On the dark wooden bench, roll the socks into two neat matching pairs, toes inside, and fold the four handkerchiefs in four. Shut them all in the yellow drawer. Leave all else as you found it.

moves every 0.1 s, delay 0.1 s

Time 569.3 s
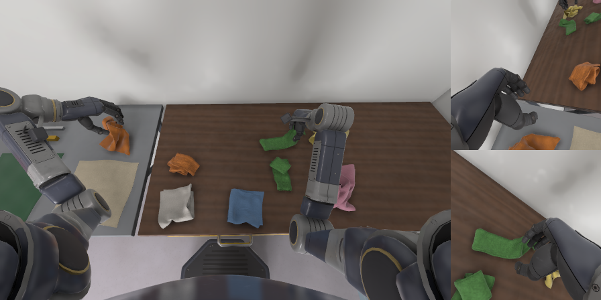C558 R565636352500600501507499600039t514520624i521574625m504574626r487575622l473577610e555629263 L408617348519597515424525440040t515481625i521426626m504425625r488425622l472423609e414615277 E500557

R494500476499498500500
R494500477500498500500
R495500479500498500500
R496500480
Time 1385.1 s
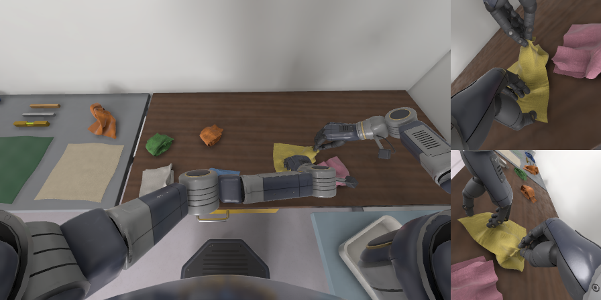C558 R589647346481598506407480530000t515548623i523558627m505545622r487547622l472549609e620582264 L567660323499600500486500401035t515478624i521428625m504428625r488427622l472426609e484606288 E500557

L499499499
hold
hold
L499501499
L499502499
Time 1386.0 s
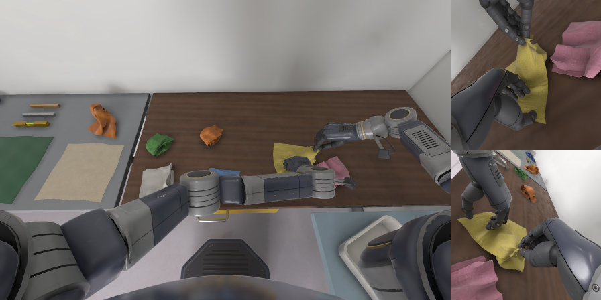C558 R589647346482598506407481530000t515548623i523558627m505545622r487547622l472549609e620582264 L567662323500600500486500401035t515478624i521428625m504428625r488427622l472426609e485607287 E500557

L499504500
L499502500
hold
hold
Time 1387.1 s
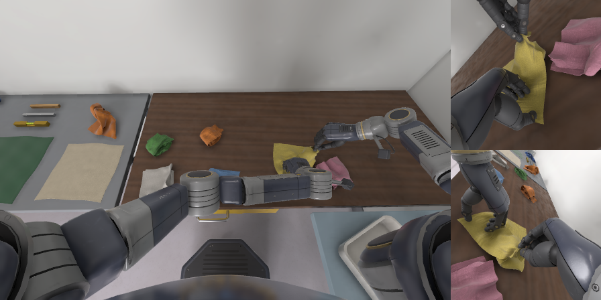C558 R589647345482598506407481530000t515548623i523558627m505545622r487547622l472549609e620582264 L567665323500600500486500401035t514478624i521428625m504428625r488427622l472426609e485606287 E500557

hold
Li501500500
Lt501495500i501504500m500504500r500505500l500504500
L499502499i500505500m500505500l500505500
L499503499m500505500r500506500l500505500
Lt500496500i500505500m500505500r500506500l500505500
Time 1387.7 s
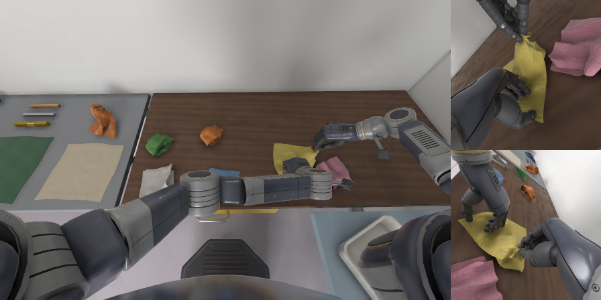C558 R589648346482598506407481530000t515548623i523558627m505545622r487547622l472549609e620582265 L568665323500600500486500401029t515475624i521431625m504432625r488432622l472430609e485606287 E500557

Lt500496500i500505500m500505500r500506500l500505500
L498504499t500496500i500505500m500505500r500506500l501505500
Lt500495500i500505500m500505500r500506500l501505500
Lt501495500i500505500m500505500r500506500l500505500
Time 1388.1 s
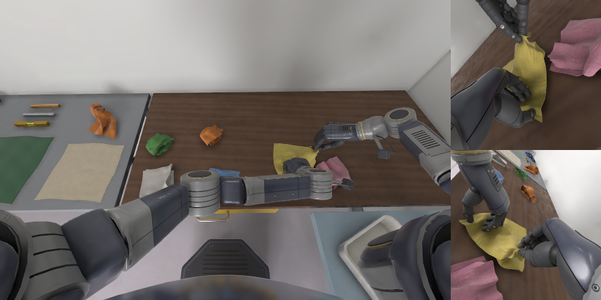C558 R589648346482598506407481530000t515548623i523558627m505545622r487547622l472549609e620582265 L568665323501600500486500401021t514474625i521437625m504438625r488439622l472436609e485606287 E500557

Lt501494500i500505500m500505500r500506500l500505500
Lt501493500i500505500m500505500r500506500l500505500
Lt501492500i500506500m500505500r500506500l500505500
L497503500t501491499i500506500m500505500r500506499l500505500
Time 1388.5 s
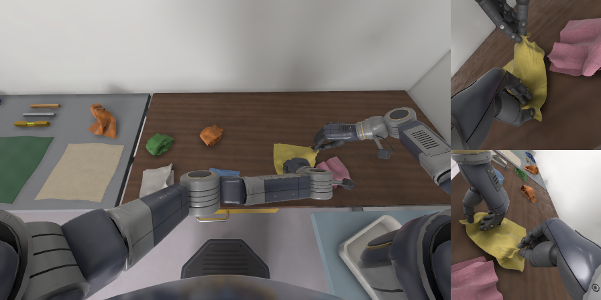C557 R589647346482598506407481530000t515548623i523558627m505545622r487547622l472549609e620583265 L568665323501600500486500401013t514471625i521443626m504444625r488447622l472442609e485606288 E500557

Lt501489499i500506500m500505500r500505499l500505500
Lt501490499i500506499m500505500l500506500
L498503500t501492499i500506498m500505500
Lt501491499
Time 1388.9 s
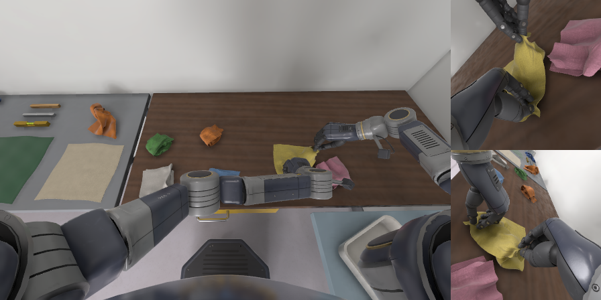C558 R589648346481598506407481530000t515548623i523558627m505545622r487547622l472549609e620582265 L568664323500600500486500401000t514464625i521449626m504450626r487453621l472449609e485606287 E500557

Li500502499m500501499
Lt502480493i499509497m500504498
Lt504467484i498517492m501508495
Lt507457475i497524488m501512493
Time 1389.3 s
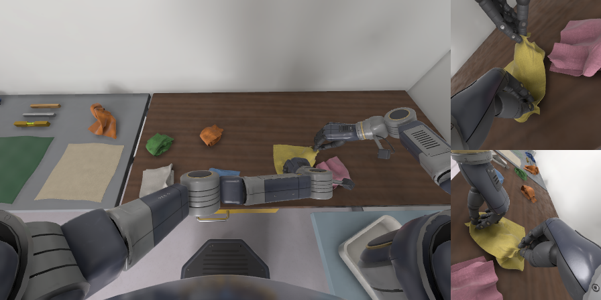C558 R589647346482598506407481530000t515548623i523558627m505545622r487547622l472549609e620582265 L568665323500600500486500401000t514460625i522449626m504452625r488453621l472451609e485606288 E500557

hold
Lt507464478
Lt508467480
hold
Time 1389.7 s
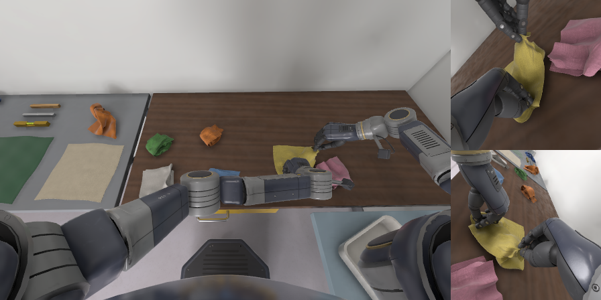C558 R589648346482598506407481530000t515548623i523558627m505545622r487547622l472549609e620582265 L568665323500600500486500401000t513452622i521453625m504452625r488453621l472451609e485606287 E500557

L498503499m501511494
hold
hold
L498504499
hold
L498503499
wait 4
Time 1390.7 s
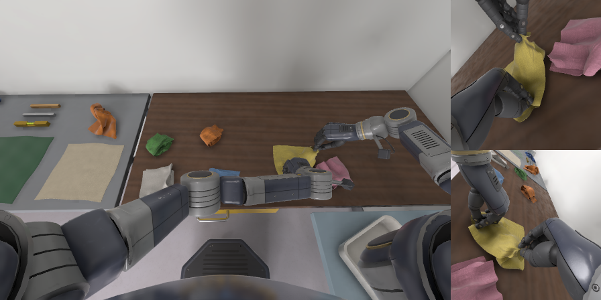C558 R589647346482598506407481530000t515548623i523558627m505545622r487547622l472549609e620582265 L568665323500600500486500401000t513452622i521453625m505452624r488453621l472451609e485606287 E500557

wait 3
L498504499
hold
hold
L497501499
L496499499
L496495500500501500500
R499499499 L495491500
L495487499500502500500
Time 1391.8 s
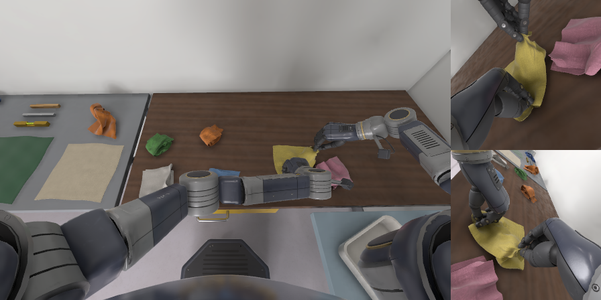C558 R589648346481598506407481530000t515548623i523558627m505545622r487547622l472549609e620582265 L567664323500600500485500401000t513452622i521453625m505451625r488453621l472451609e483607288 E500557

L495486499500502500500
L496488499500502500500
L496490499
L497491499500501500500t503493497i499504498m500502498r500496500l500499500
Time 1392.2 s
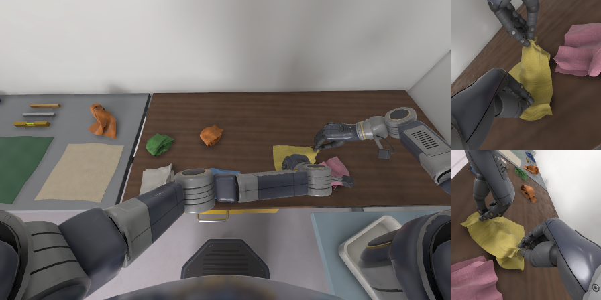C558 R589648346482598506407481530000t515548623i523558627m505545622r487547622l472549609e620582265 L565658323500600500483500402000t513452622i521453625m505451625r488453621l472451609e481607289 E500557

L498493499l500497500
Lt504489496i499507497m500503498
Lt505477489i498515493m500507496
Lt504482491i499512495m500505497
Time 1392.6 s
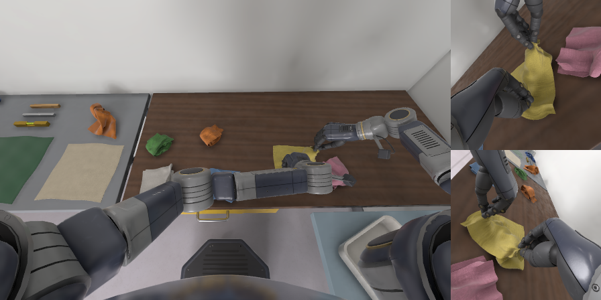C558 R589648346482598506407481530000t515548623i523558627m505545622r487547622l472549609e620582264 L565656323500600500482500402000t513452622i522449626m504450625r488449621l472448609e480607290 E500557

L499499499t502494496i498506498m500502499
Lt501501499i498500500m500501500
Lt500506501i499499501m500500501
Ll500499500
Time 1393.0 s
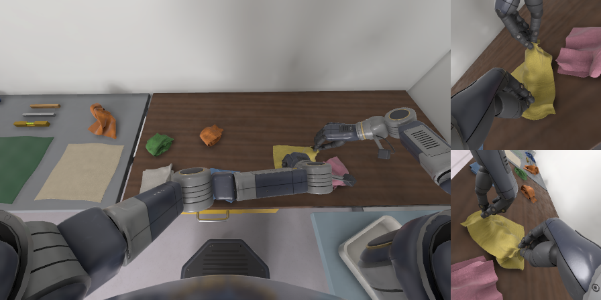C558 R589648346482598506407481530000t515548623i523558627m505545622r487547622l472549609e620582265 L565656323500600500482500402000t513452621i523451625m503450625r488449621l472448609e480607290 E500557

R499499498 Lt500509502i501494502m500494501r500494501l499494501
R499500497 L500500500t500520502i501482502m498482502r500484501l499485501
R500500497500500501500 L500500500500499500500t500527501i501475502m499480501r500480501l500480500
R500500497 L500500500t500521500i500480500m501483499r500487499l501486499
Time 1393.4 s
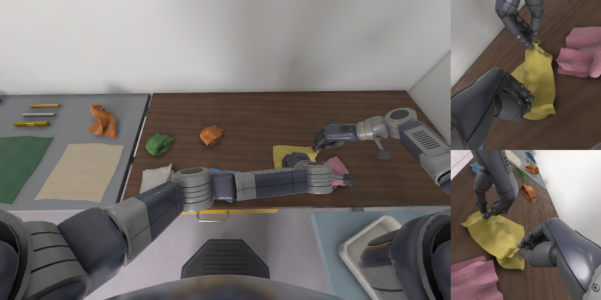C558 R589648345481598506407480530000t515548623i523558627m505545622r487547622l472549609e620583264 L565656324500600500482500402012t513467624i523440627m502438627r487438622l471437610e481607290 E500557

R500500497501500501500 L501500500500499500500t501511500i499489499m501491499r500494499l501492499
R500501496 L501501500500499500500m501495499r500495500l501495499
R500501496e501499500 L501501500500498500500i499499499r500496500
R500501495500499501500e500500500 L501500501t501499500i499500499
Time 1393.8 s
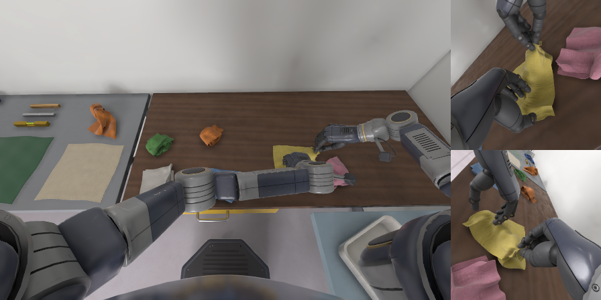C558 R590648344480598507407479530000t515548623i523558627m505545622r487547622l472549609e620583263 L565657324500600500484500401042t514482624i523425627m503425626r487427622l472424609e482607289 E500557

R500500495e500501499 L501500501500498500500
R500501495500500501500e499503498 L502501501500498500500t501499501i499501500m501501500
R501501495501500501500e500502498 L502501500500498500500i499501500
R501501495501500501500 L501501500501498499500
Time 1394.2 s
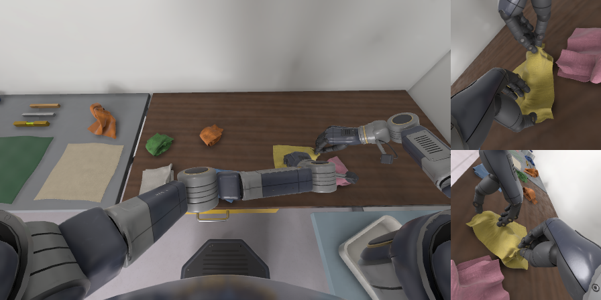C558 R590649342478597507407477529000t515548623i523558627m505545622r487547622l472549609e620584261 L567657325500600499487499401041t514481624i521425626m504425626r487425621l472423609e484605289 E500557

R500501496500500501500 L501501500501498499500
R499500496500500501500 L501501500500499500500
R500500497 L501500501500499500500
R500500497 L500500500500499500500
